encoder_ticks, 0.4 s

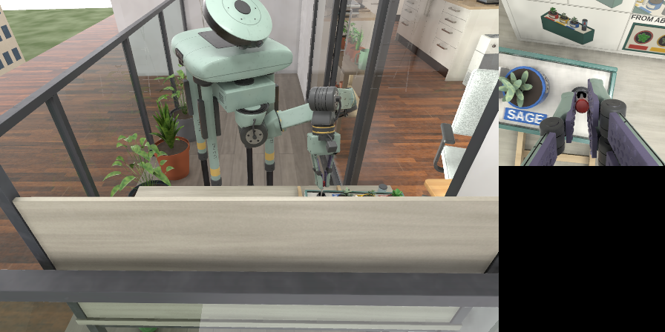R joints -74 103 55 119 71 97 -34, 639 49 199, 31 -10 -95, -31 -95 0, 10. Torso joints 620. Base. Camera 1230 -437 807, -74 31 -59, 40 92 -3
1210,3223,2679,3398,2860,3147,1659,10,620,0,0,2048

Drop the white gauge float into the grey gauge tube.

1200,3196,2712,3435,2891,3122,1652,0,620,0,0,2048
